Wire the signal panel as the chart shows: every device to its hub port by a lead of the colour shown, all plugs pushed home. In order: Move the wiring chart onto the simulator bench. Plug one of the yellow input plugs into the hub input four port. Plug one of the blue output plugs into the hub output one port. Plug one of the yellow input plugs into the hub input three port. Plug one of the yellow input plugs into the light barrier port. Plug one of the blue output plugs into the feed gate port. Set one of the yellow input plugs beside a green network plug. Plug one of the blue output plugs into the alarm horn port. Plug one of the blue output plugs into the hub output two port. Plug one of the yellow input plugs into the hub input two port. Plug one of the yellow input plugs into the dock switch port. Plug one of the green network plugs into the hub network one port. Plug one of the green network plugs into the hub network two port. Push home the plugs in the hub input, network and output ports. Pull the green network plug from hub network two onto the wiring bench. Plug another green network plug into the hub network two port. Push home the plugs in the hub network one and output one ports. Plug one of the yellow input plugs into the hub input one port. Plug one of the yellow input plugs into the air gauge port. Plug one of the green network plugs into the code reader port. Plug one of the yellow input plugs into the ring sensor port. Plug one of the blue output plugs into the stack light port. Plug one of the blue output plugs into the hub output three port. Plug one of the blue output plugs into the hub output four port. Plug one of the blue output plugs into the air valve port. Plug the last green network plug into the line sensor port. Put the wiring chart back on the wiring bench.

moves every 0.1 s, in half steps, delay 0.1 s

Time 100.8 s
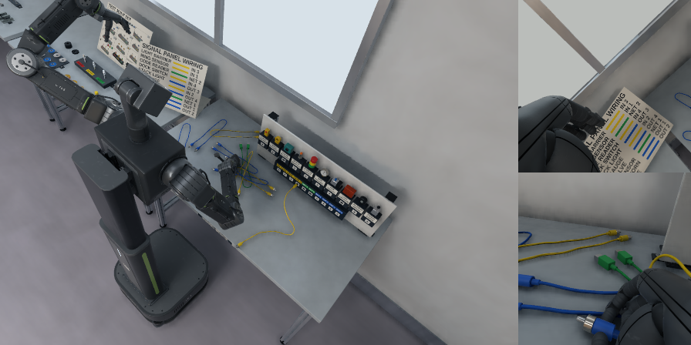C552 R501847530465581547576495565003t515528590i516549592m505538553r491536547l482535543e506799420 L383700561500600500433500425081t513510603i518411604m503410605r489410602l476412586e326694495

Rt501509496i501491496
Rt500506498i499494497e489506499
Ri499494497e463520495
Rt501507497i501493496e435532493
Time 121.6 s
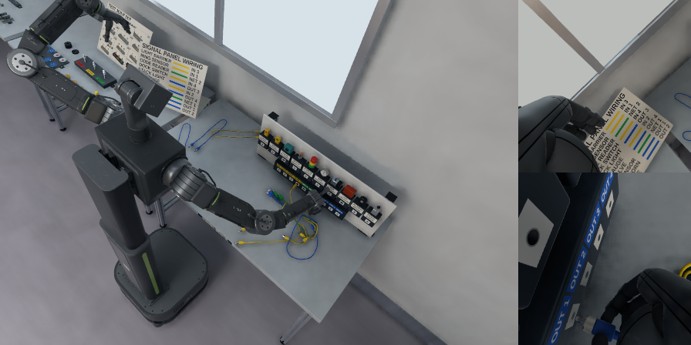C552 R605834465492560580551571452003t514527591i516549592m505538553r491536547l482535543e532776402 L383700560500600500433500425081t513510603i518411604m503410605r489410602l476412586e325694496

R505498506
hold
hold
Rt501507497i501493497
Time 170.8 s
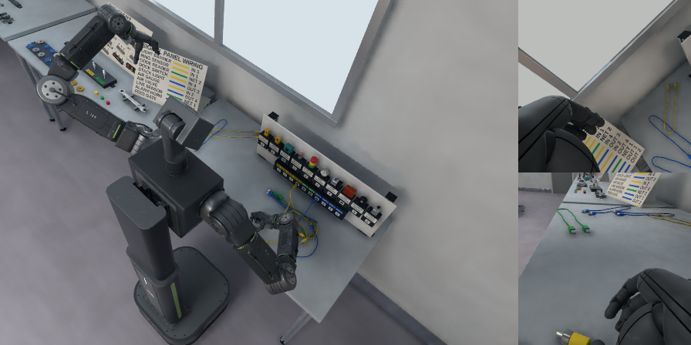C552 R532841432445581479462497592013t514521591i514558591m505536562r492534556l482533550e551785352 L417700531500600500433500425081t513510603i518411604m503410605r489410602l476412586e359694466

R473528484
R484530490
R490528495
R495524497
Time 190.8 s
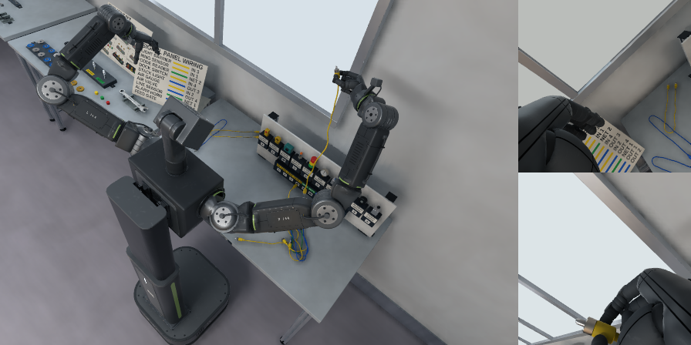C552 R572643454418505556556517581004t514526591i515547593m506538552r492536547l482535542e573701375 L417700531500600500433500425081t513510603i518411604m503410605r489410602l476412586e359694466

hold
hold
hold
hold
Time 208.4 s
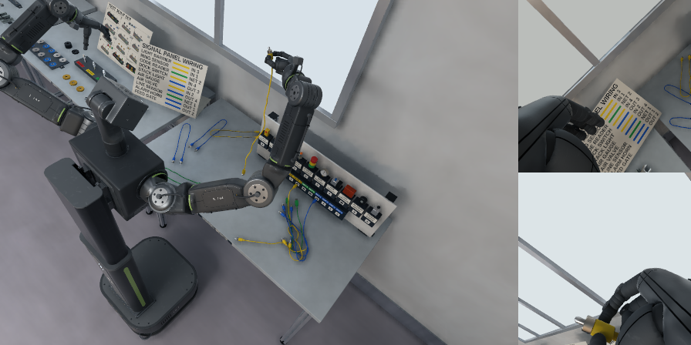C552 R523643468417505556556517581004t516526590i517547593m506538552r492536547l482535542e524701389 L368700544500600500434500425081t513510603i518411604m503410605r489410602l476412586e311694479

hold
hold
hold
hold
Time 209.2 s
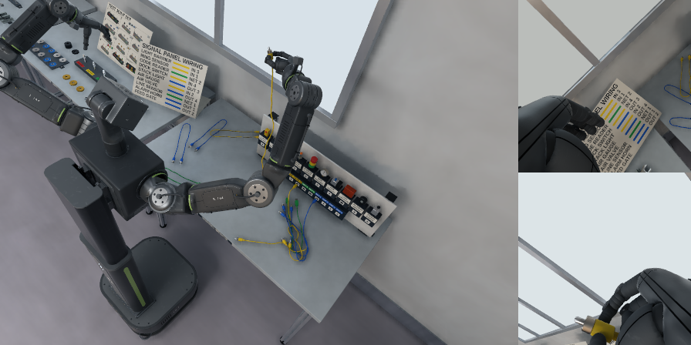C552 R523643468417505556556517581004t516526590i517547593m506538552r492536547l482535542e524701389 L368700544500600500434500425081t513510603i518411604m503410605r489410602l476412586e311694479

hold
hold
hold
hold
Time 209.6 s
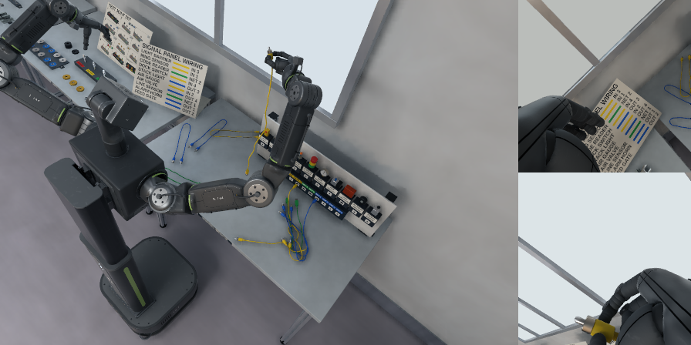C552 R523643468417505556556517581004t516526590i517547593m506538552r492536547l482535542e524701389 L368700544500600500434500425081t513510603i518411604m503410605r489410602l476412586e311694479

hold
hold
hold
hold
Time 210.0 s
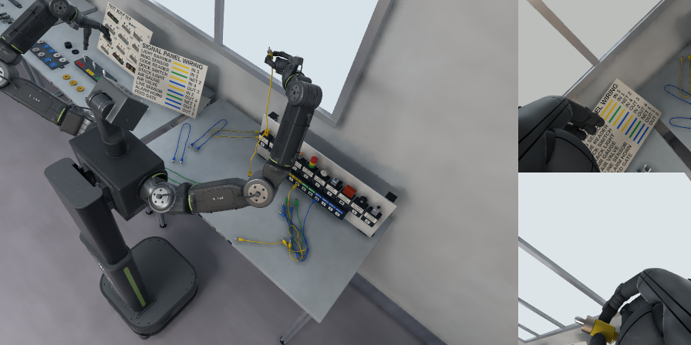C552 R523643468417505556556517581004t516526590i517547593m506538552r492536547l482535542e524701389 L368700544500600500434500425081t513510603i518411604m503410605r489410602l476412586e311694479

hold
hold
hold
hold
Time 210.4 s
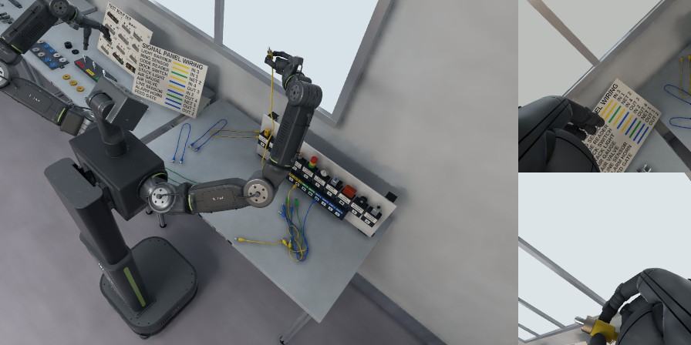C552 R523643468417505556556517581004t516526590i517547593m506538552r492536547l482535542e524701389 L368700544500600500434500425081t513510603i518411604m503410605r489410602l476412586e311694479

hold
hold
hold
hold
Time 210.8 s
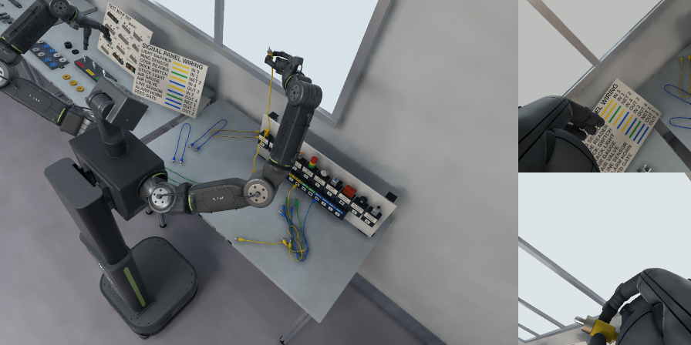C552 R523643468417505556556517581004t516526590i517547593m506538552r492536547l482535542e524701389 L368700544500600500434500425081t513510603i518411604m503410605r489410602l476412586e311694479

hold
hold
hold
hold
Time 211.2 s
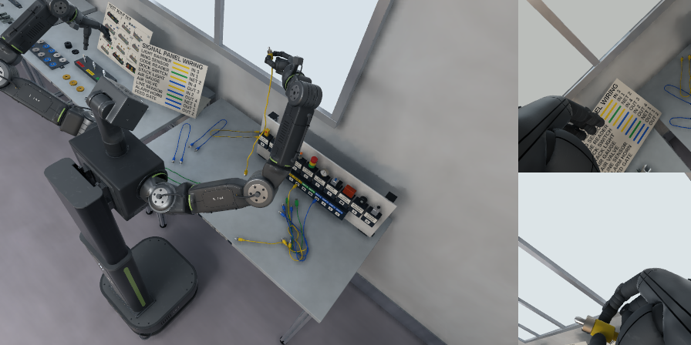C552 R523643468417505556556517581004t516526590i517547593m506538552r492536547l482535542e524701389 L368700544500600500434500425081t513510603i518411604m503410605r489410602l476412586e311694479

hold
hold
hold
hold
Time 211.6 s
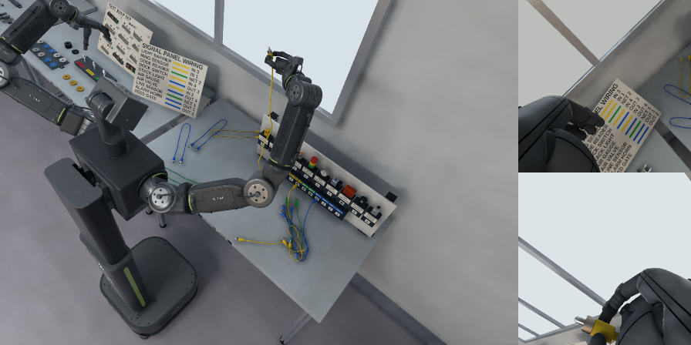C552 R523643468417505556556517581004t516526590i517547593m506538552r492536547l482535542e524701389 L368700544500600500434500425081t513510603i518411604m503410605r489410602l476412586e311694479

hold
hold
hold
hold
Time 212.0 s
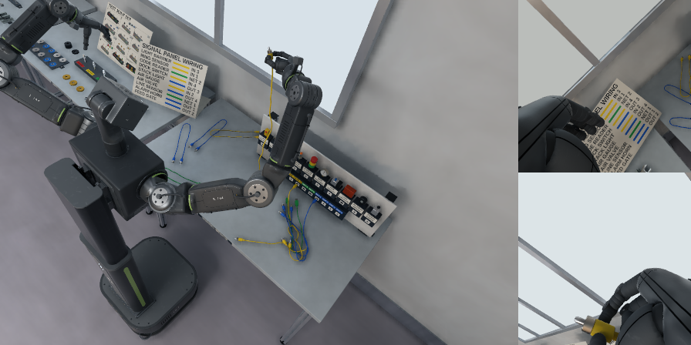C552 R523643468417505556556517581004t516526590i517547593m506538552r492536547l482535542e524701389 L368700544500600500434500425081t513510603i518411604m503410605r489410602l476412586e311694479

hold
hold
hold
hold
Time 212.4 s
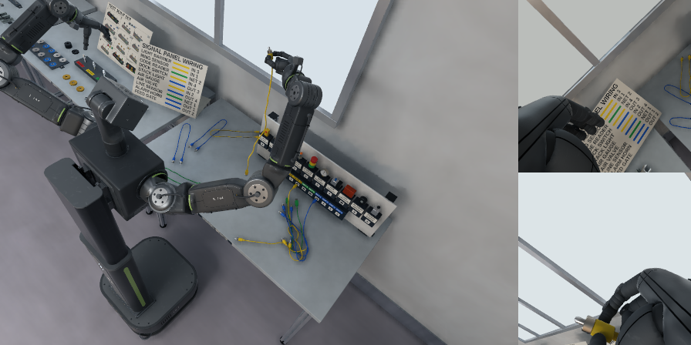C552 R523643468417505556556517581004t516526590i517547593m506538552r492536547l482535542e524701389 L368700544500600500434500425081t513510603i518411604m503410605r489410602l476412586e311694479

hold
hold
R485524513497494497500
R473548527496486495500
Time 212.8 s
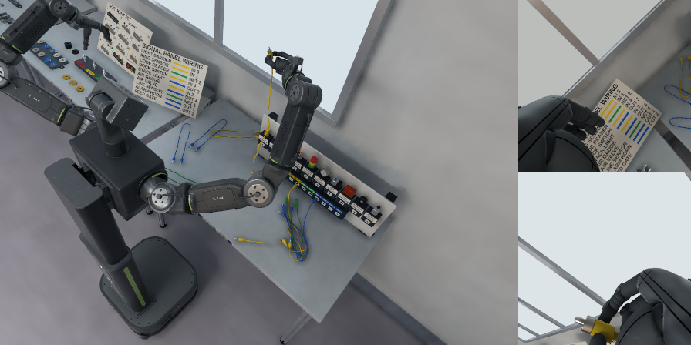C552 R523643468417505556556517581004t516526590i517547593m506538552r492536547l482535542e524701389 L368700544500600500434500425081t513510603i518411604m503410605r489410602l476412586e311694479

R462568541493480492500
R459578547493478492500
R457580548492476491500t502507498i501490494
R454582548492476491500t502506498
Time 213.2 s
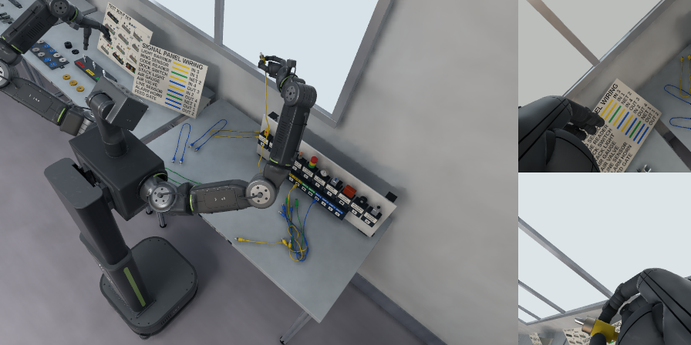C552 R518653474413510548549517585004t516526590i517547593m506538552r492536547l482535542e526706391 L368700544500600500434500425081t513510603i518411604m503410605r489410602l476412586e311694479

R453580547492476491500t502508497i500489493
R454582548494476490500t502510496i497488492e508528525
R454582548494476490500t502511495i499488491
R456582550494476490500t501512495i502488492
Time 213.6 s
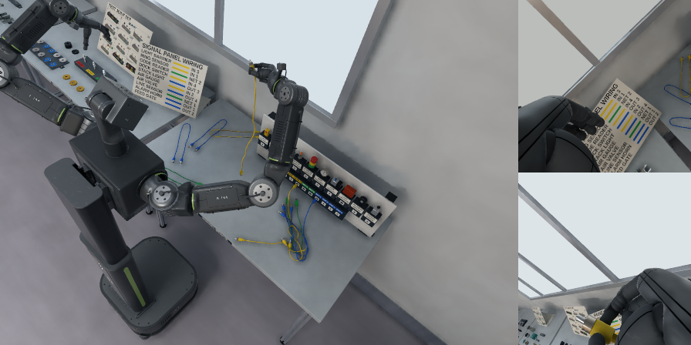C552 R511666481408516536539519590004t517525591i515546593m506538552r492536547l482535542e528711394 L368700544500600500434500425081t513510603i518411604m503410605r489410602l476412586e311694479

R454580548495476491500t501513494i503487492
R454582548495476491500t501511495i503489493
R457582545496478490500t501513494i502488492
R460586543495478488500t500509497i502491495
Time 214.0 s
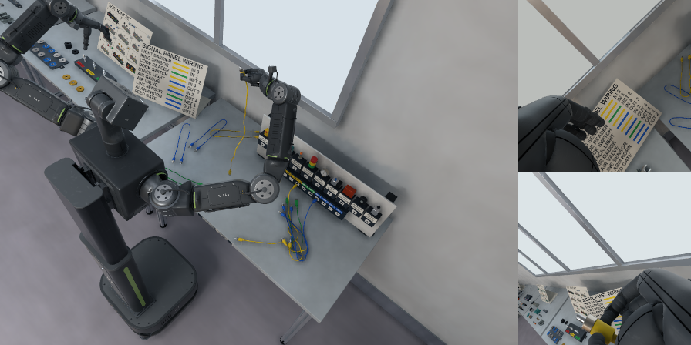C552 R505679489405521524528520594003t517525591i515546593m506538552r492536547l482535542e529715399 L368700544500600500434500425081t513510603i518411604m503410605r489410602l476412586e311694479

R468592533496484490500t500507497i502492495
R475598520496490490500t500506498i501493496e507536505
R482604500498494491500e509542476
R484608479496498490500i500492495e509544450
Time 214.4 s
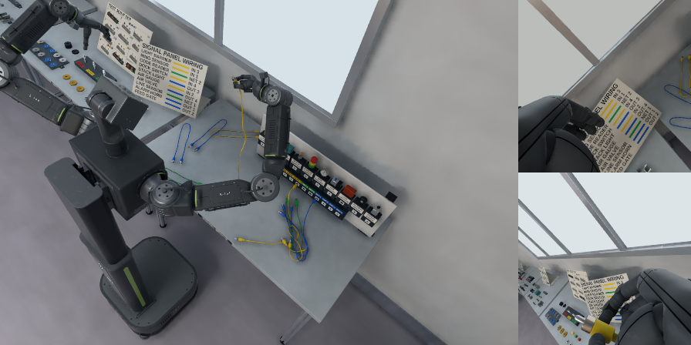C552 R500693494405526516521520596004t516525591i516546593m506538552r492536547l482535542e530721404 L368700545500600500434500425081t513510603i518411604m503410605r489410602l476412586e311694479

R476610452495498491500t501508497i502491495e508546427
R469608429495500491500t501509496i502490494
R462606414496500490500t501510495i502489493
R459604405496500490500t501512495i500488492
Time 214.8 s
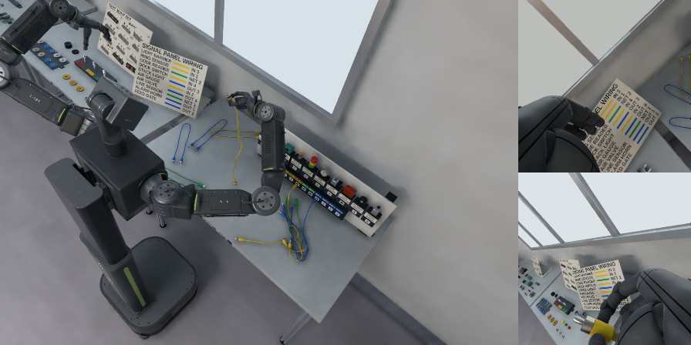C552 R496710488406531515522521595004t516525591i518546593m506538552r492536547l482535542e531727394 L368700544500600500434500425081t513510603i518411604m503410605r489410602l476412586e311694479

R460604402496498490500t501512495i500487491
R465606403495500488500t501513494
R483604408494508487500i503487491
R504602417492518485500
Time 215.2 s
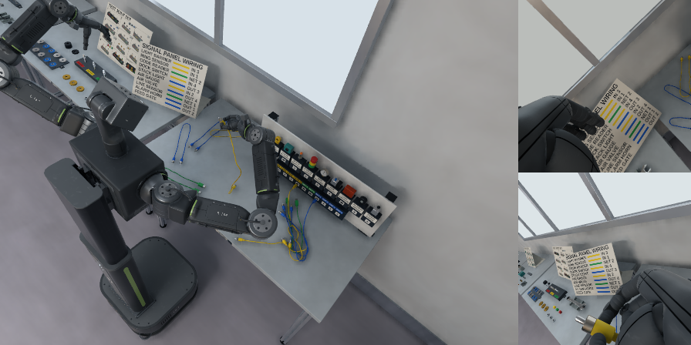C552 R491726474408536515524521595003t516526590i516546593m506538552r492536547l482535542e529733377 L368700544500600500434500425081t513510603i518411604m503410605r489410602l476412586e311694479

R529596427491530484500
R548592437490538482500
R563588445488544481500
R570586449486546481500
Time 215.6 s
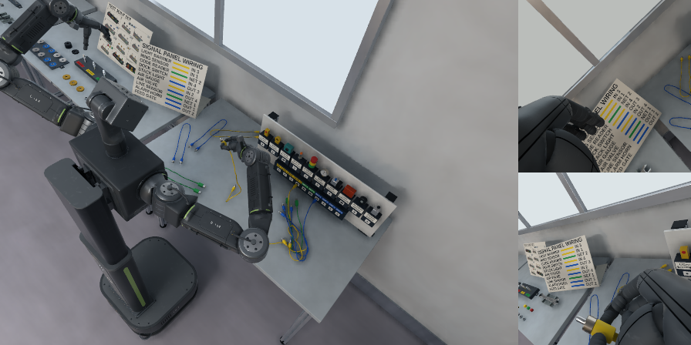C552 R495741463414544527540523589003t516526590i515546593m506538552r492536547l482535542e522734359 L368700544500600500434500425081t513510603i518411604m503410605r489410602l476412586e311694479

R574586451484548482500
R574586454484548482500
R578578461485548483500
R583566473484548485500
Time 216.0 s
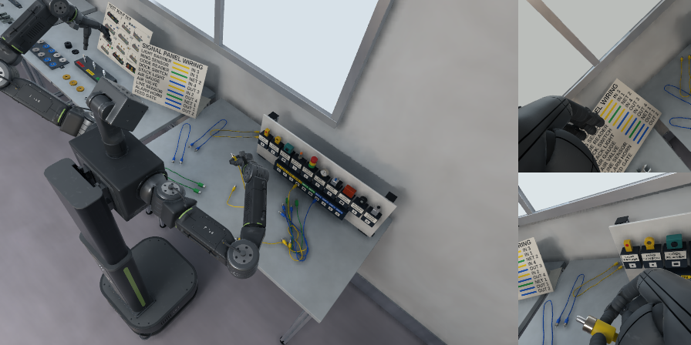C552 R507755457428554543562525574003t516526590i515546593m506538552r492536547l482535542e515732347 L368700544500600500434500425081t513510603i518411604m503410605r489410602l476412586e311694479

R594544498487550485500
R605522520488552486500
R615504540491552487500
R619496550492554488500
